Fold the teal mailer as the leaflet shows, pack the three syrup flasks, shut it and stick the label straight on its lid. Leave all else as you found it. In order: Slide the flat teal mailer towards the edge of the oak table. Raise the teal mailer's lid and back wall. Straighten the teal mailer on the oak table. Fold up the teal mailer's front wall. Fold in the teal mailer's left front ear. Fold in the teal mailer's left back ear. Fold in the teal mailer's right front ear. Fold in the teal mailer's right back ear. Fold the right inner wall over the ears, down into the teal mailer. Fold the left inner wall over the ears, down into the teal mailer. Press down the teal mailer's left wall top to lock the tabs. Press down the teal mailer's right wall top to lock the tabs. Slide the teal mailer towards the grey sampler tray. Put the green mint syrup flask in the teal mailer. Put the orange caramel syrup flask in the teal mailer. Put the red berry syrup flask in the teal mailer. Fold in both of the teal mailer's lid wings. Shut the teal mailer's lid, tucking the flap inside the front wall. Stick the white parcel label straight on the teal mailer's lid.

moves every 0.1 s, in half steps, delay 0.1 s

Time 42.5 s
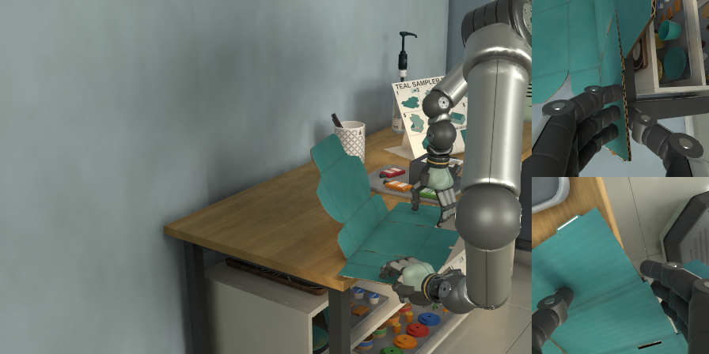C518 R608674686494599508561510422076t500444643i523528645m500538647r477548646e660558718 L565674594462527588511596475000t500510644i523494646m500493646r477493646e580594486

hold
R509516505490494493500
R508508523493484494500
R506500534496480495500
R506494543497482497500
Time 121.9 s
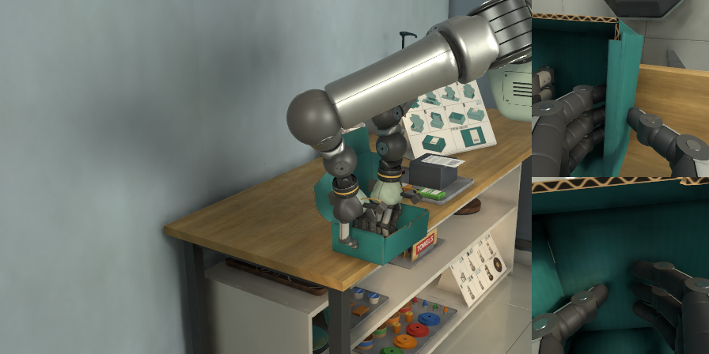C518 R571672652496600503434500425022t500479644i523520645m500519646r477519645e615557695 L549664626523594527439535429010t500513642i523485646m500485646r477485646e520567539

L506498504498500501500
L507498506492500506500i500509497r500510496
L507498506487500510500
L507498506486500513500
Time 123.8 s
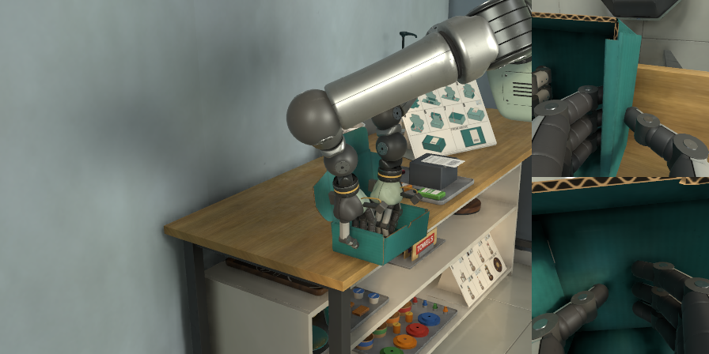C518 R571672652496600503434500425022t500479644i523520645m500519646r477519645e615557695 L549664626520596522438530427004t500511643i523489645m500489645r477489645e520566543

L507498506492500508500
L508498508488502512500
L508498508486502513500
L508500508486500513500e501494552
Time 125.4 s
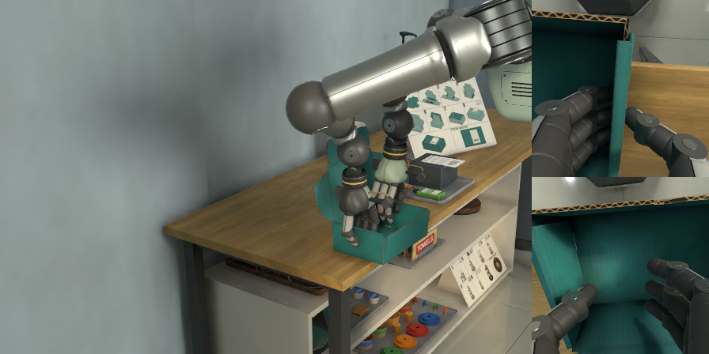C518 R575652653493600501433496426066t500457646i523544648m500541648r477541648e622544704 L550664627507600507435510424004t500511643i523490645m500490645r477489645e520566558

R502460495449540498500t500491499e591510558
R488486492432552495500i500503499r500505499
R481496491424558492500
R480500489422560493500m500501500
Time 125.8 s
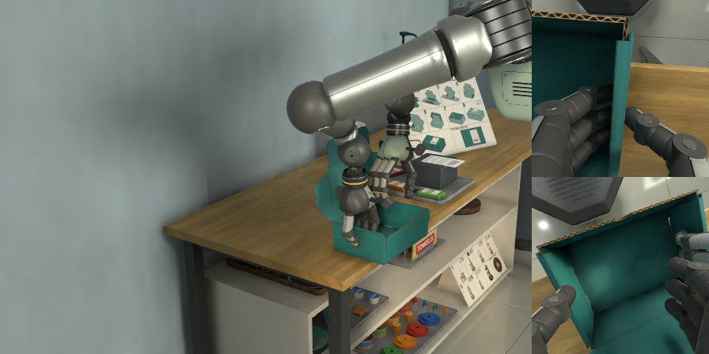C518 R574645651489592464413473458091t500445645i523554646m500554646r477554647e642550715 L550664627506600507435510424004t500511643i523489645m500489645r477489645e520565558

R480502489422560493500
R482502488422560493500
R483502486422560493500
R485502485423560495500e583586474
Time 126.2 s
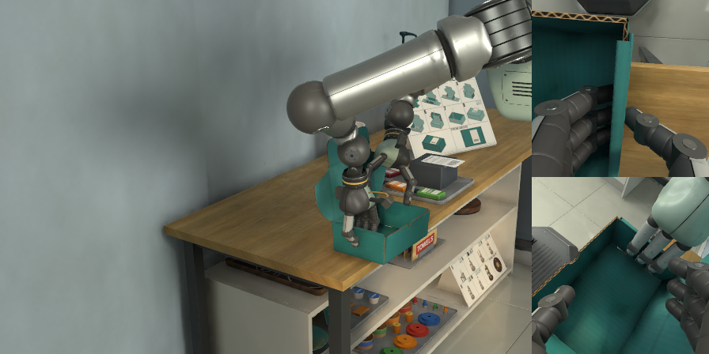C518 R569644648468561427406471518092t500444645i523554646m500554646r477554647e662568715 L550664627506600507435510424004t500511643i523489645m500489645r477489645e520565558

R484502483425560494500e580588463
R484504479430556494500e570592450
R473508464455536496500e527570453
R460510448482516499500e480546465
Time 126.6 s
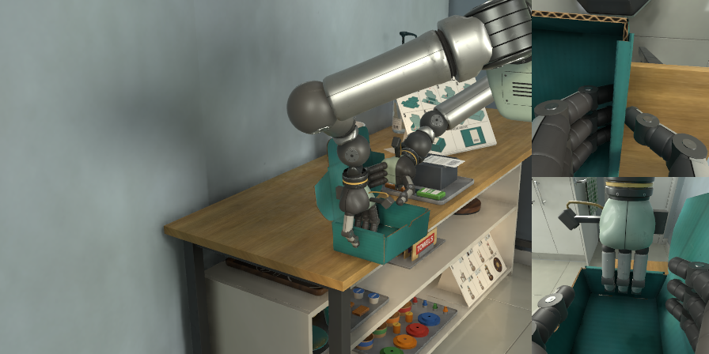C518 R565644644438524425422498563092t500444645i523554646m500554646r477554647e675585706 L550664627506600507435509424004t500511643i523489645m500489645r477489645e520566558

R452508440
R454510440
R456508441
R461506447
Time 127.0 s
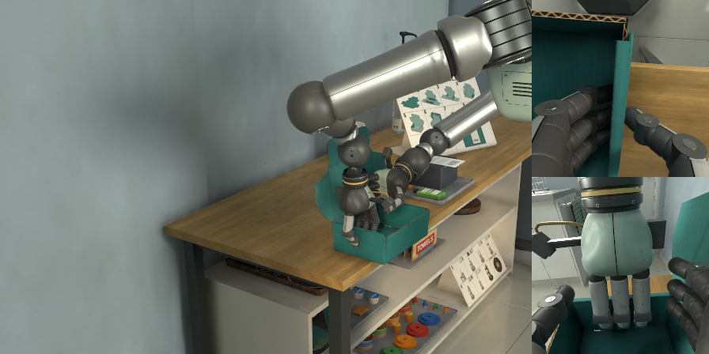C518 R554646632436521426425500566092t500444645i523554646m500554646r477554647e665592700 L550664627507600507435510424004t500511643i523489645m500489645r477489645e520566558

R477502467
hold
hold
R502498499
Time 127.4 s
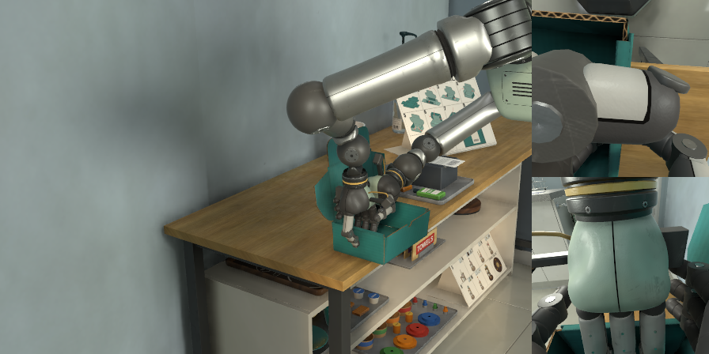C518 R550646626436521426425500566092t500444645i523554646m500554646r477554647e662593698 L550664627506600507435510424004t500511643i523489645m500489645r477489645e520566558

R502500499
R502506499
R502512499
R503516501
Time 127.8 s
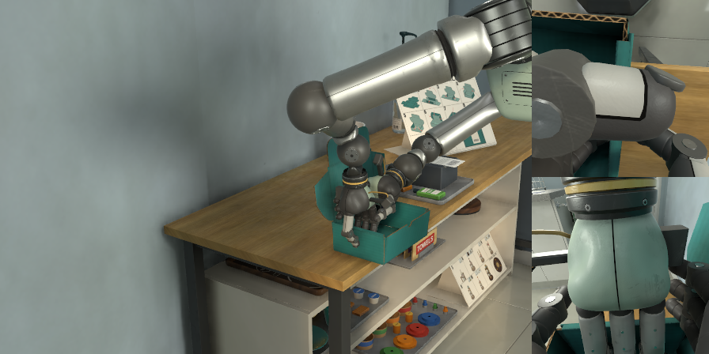C518 R550648626436521426425500566092t500444645i523554646m500554646r477554647e662594697 L550664627506600507435510424004t500511643i523489645m500489645r477489645e520566558

R503518501
R504518500
R504516500
hold
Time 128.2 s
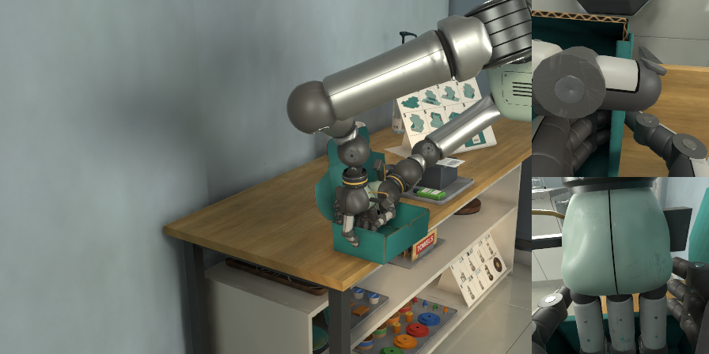C518 R550650626435520426425499566092t500444645i523554646m500554646r477554647e661595696 L550664627506600507435510424004t500511643i523489645m500489645r477489645e520566558

hold
hold
R504514500 Lt500491496i500504499m500504499r500504499
R504518500 Lt500501500i500501500m500501500r500501500
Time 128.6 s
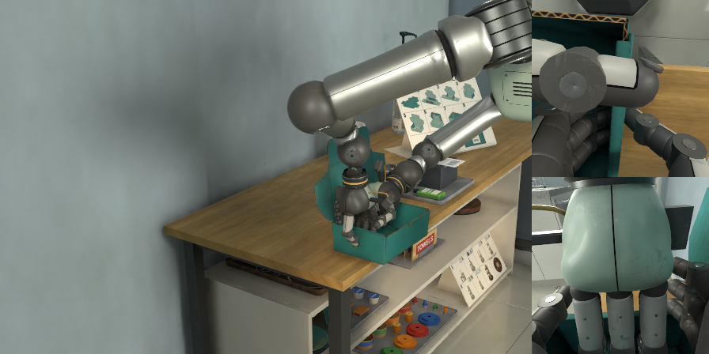C518 R550651626435520426425498566092t500444645i523554646m500554646r477554647e661595696 L550664627506600507435510424004t500511643i523489645m500489645r477489645e520566558

R504522500r500501500 Li500499500m500499500r500499500
R504524500
Rr500502500 Lt500500499i500499500m500499500r500499500
L500496500t500501500i500499500m500499500r500499500
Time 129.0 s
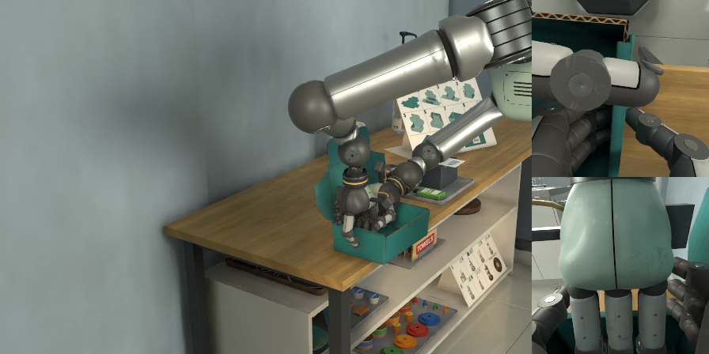C518 R550651626435519427425496566092t500444645i523554646m500554646r477553646e661595695 L550664627506600507435509424007t500513643i523488646m500488645r477487645e520566558

R507522501 L499478498t500505500i500495500m500495500r500495500
Rr500503500 L499458498t500509501i500493501m500493501r500493501
L497444497t500509501i500493501m500493501r500493501
L496438495502500499500t500506501e484456494
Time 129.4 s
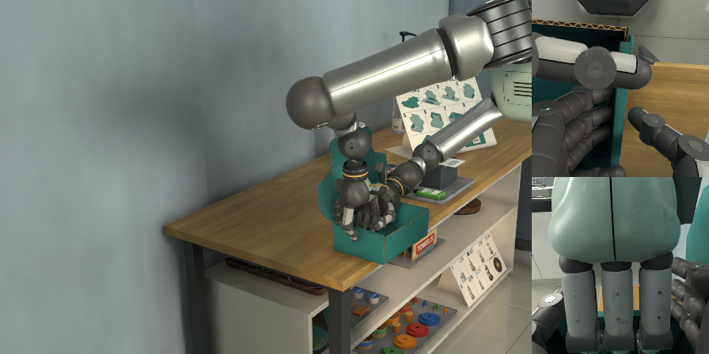C518 R550651626435519427425495566092t500444645i523554646m500554646r477553646e661595695 L550657626506600507435509424020t500520644i523482646m500482646r477482646e519562557

L491434491508500494500e479440472
L487432486514500487500i500498500
L482430479520502480500m500499500r500499500
Rr500503500 L479432477522502480500
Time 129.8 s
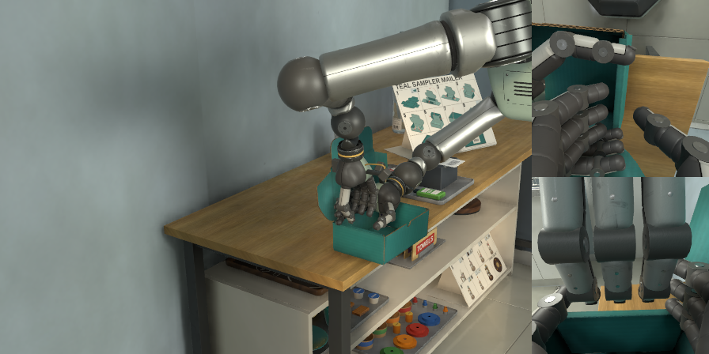C518 R550651626435519427425495566092t500444645i523554646m500554646r477554646e661595695 L547640623516597519436525427025t500522644i523479646m500479646r477479646e515552544

L485456485516500486500e503494433
Rr500503501
hold
hold
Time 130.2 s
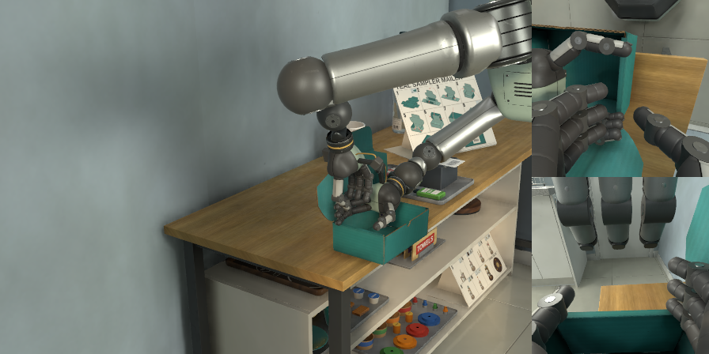C518 R550651626435519427425495566092t500444645i523554646m500554646r477554647e661595695 L546636622520595524438531428025t500522644i523479646m500479646r477479646e515551535

hold
hold
L500502496
Rr500503499 L500502496
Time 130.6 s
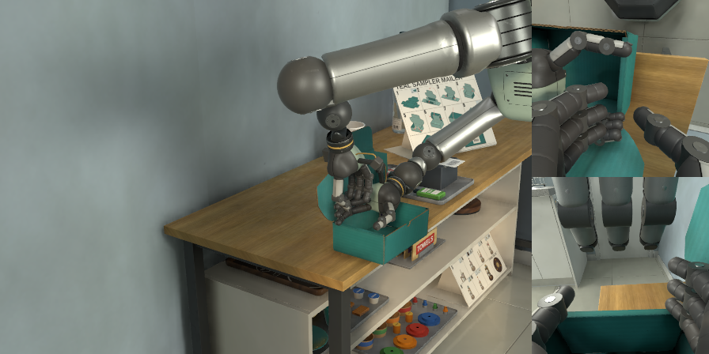C518 R550651626435519427425495566092t500444645i523554646m500554646r477554647e661595695 L546636622520595524438531428025t500522644i523479646m500479646r477479646e515551535

hold
L500500500
hold
hold
R511504504t500503500i500497500m500497500r500498500 L498502496498482475500t500504500i500497500m500497500r500497500
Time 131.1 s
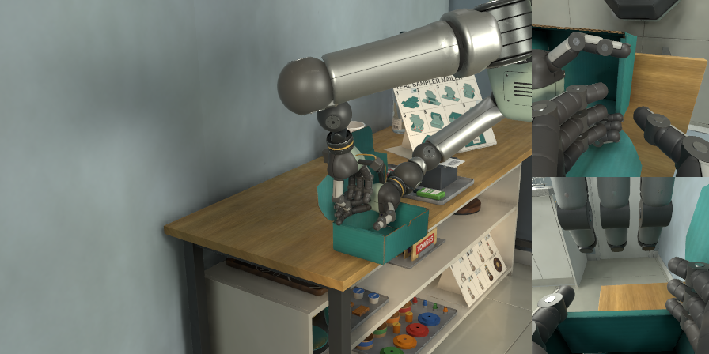C518 R550651626435519427425495566092t500444645i523554646m500554646r477554646e661595695 L546636621520595524438531428025t500522644i523479646m500479646r477479646e515551535

R515486509t500506499i500493500m500493500r500493500e509484516 L496504491494464448500t500507500i500493500m500493500r500493500
R518472512t500509500i500490500m500490500r500489500 L493504490493458440500t500510500i500490500m500490500r500490500
R524462516t500510500i500489500m500489500r500487500 L497504488493458440500t500512500i500489500m500488500r500489500
R550462535t500508500i500489500m500489500r500488500 L500504489495456439500t500512500i500488500m500488500r500488500
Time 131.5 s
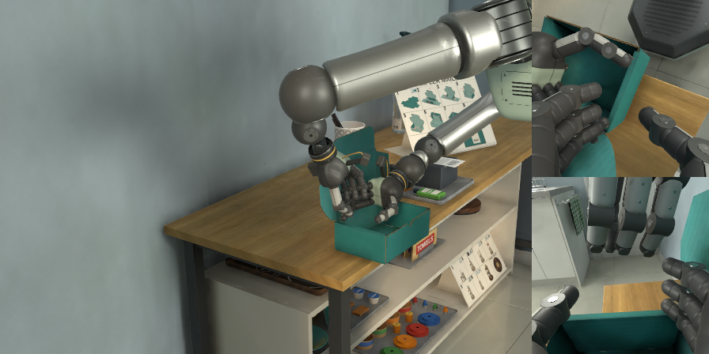C518 R553646629435521427425499566076t500451645i523545646m500545646r477545646e666592700 L545637620550581529478545414043t500531645i523470647m500470647r477470647e517555528

R573466555503496501500t500506500i500488500m500488500r500488500 L499504487495456439500t500513500i500488500m500488500r500488500
R575476561514486502500t500506500i500488500m500488500r500488500 L501504488493458440500t500513500i500488500m500488500r500488500
R563484558529476507500t500507500i500488500m500488500r500488500 L500506491493458440500t500513500i500488500m500488500r500488500
R543492553547460512500t500508500i500494500m500490500r500494500e479420551 L500508489495458439500t500513500i500488500m500488500r500488500
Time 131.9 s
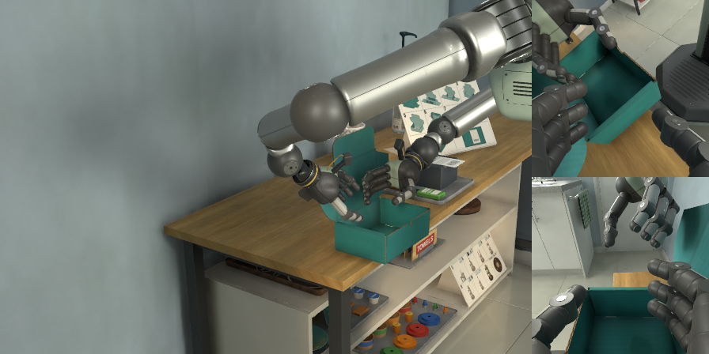C518 R568641641442529424419490558056t500458645i523532647m500532647r477531646e677581709 L545638618570554546527539412070t500545645i523456647m500456647r477456647e521562521

R530498548563448514500t500510500i500495500m500495500r500495500 L499508487495458439500t500511500i500490500m500490500r500489500
R525500546573442516500t500511500i500496500m500496500r500496500 L501508487493456440500t500508500r500493500
R527502541574440515500t500502500i500498500m500499500r500498500 L504506489495458443500
R527502541574440515500t500508498i500494499m500494499r500494499 L510508498496468456500
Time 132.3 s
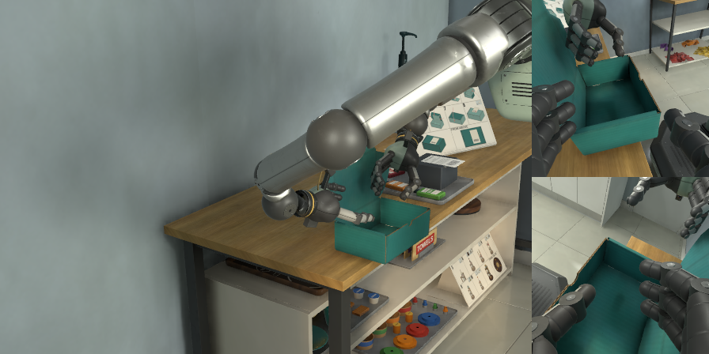C518 R575642651467562428408463510040t500468645i523526647m500526647r477526646e666562717 L545639616570524567566513426090t500555645i523447647m500447647r477446647e529572512

R527502543575438517500t500502500i500499500m500499500r500499500 L515510509496476467500
R527504543575438517500t500505500 L519512524498486481500
R527506541574442515500t500505499i500498500m500499500r500498500e444436501 L523516532501494493500
R524514535567450512500t500512497i500494499m500495499r500495499 L522518534
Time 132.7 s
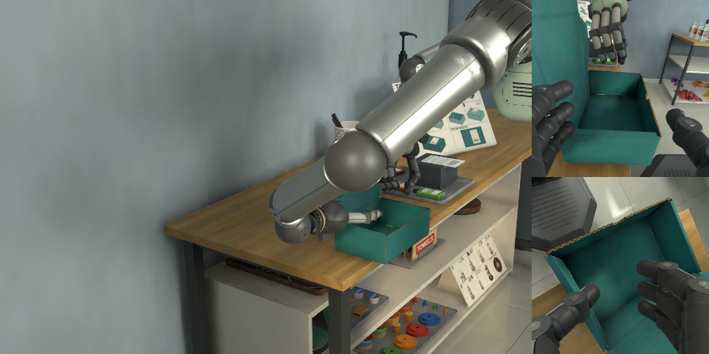C518 R581643661483591461422464449035t500472645i523524646m500524646r477524646e654548719 L548642620565514574575500434091t500556645i523446647m500446647r477446647e534579512

R521526528553460507500t500501500i500501500m500501500r500501500 L523518532
R516546517535476500500t500499501 L519518524
R509558509520490496500 L514518516
R506558504509498496500 L509520509
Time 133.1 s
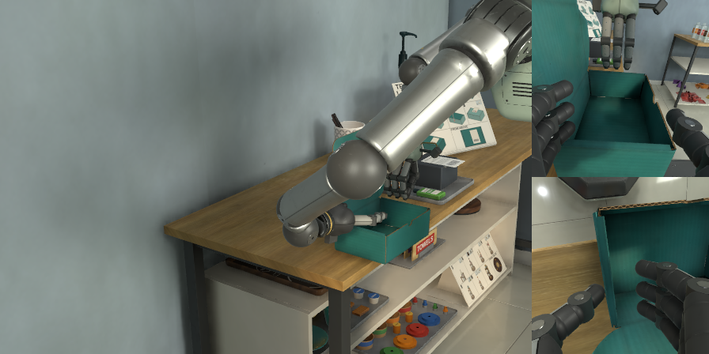C518 R584653666488598485436481426032t500474644i523524646m500524646r477524646e646548717 L551646626565514575575500434091t500556645i523446647m500446647r477446647e535584516

R503552501 L507520506
R502548499 L505520502
R502542499 L505518502
R502526499 L504512500
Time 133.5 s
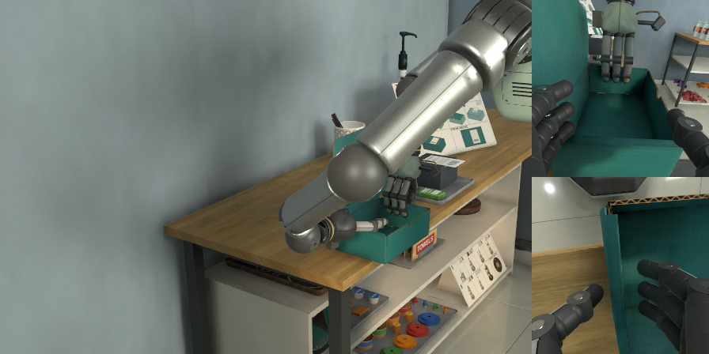C518 R584664666489598487435482426033t500474645i523525646m500525646r477525646e644554714 L552650627565513575575501434091t500556645i523446647m500446647r477446647e535586519

R502508499e492500497 L504510498
hold
hold
R503498503500498500500t500501500i500499500m500499500r500499500 Lr500499500
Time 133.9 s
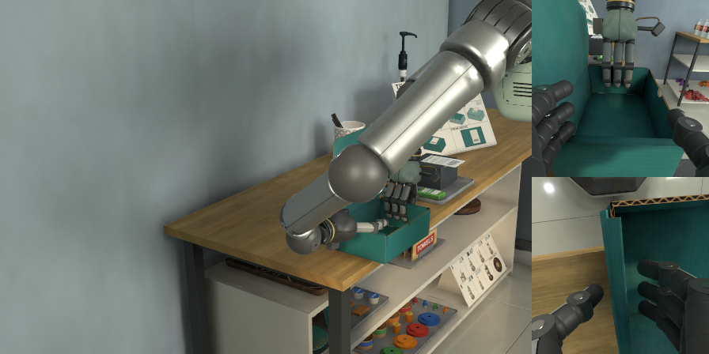C518 R585665666488598487435482426033t500474645i523525646m500525646r477525646e643554714 L552650627565513575575503434091t500556645i523446647m500446647r477447647e536586519

R507496506t500505500i500496500m500496500r500496500
Lr500498500
Rt500505500i500496500m500496500r500496500
Rt500505500i500496500m500496500r500496500
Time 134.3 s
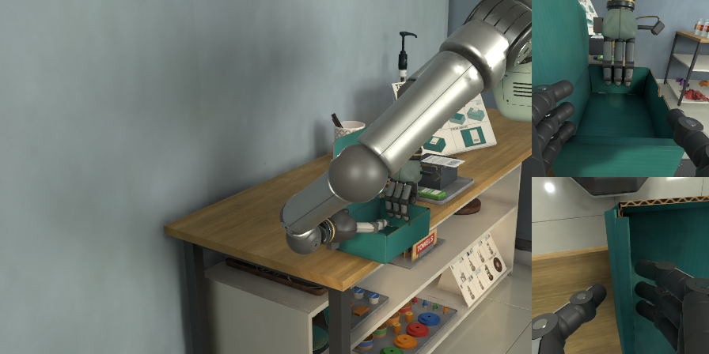C518 R585665667489598487436482425025t500478645i523522646m500521646r477521646e644554715 L552650627565513575575503434091t500556645i523446647m500446647r477447647e535586519

Rt500505500i500496500m500496500r500496500
Rt500505500i500496500m500496500r500496500
Rt500505500i500496500m500496500r500496500 Lr500497500
Rt500505500i500496500m500496500r500496500
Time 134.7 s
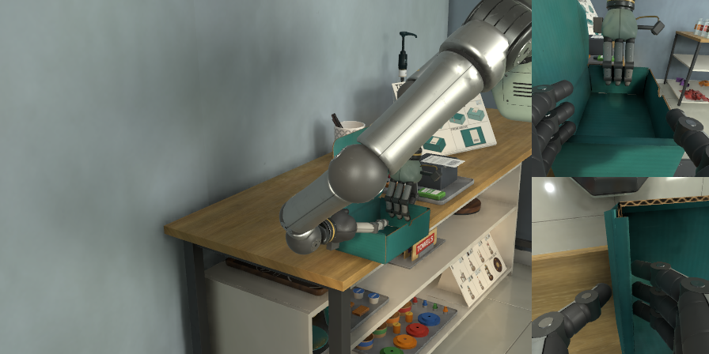C518 R585665667489598487436483425016t500483645i523517646m500517646r477517646e644554715 L552650627565513575575503434091t500556645i523446647m500446647r477447647e535586519

Rt500504500i500496500m500496500r500496500
R501498502497500503500t500505500i500496500m500496500r500496500
R501498502492500508500t500499500i500496500m500496500r500496500
R503500501491500509500t500499500i500499500m500501500r500499500
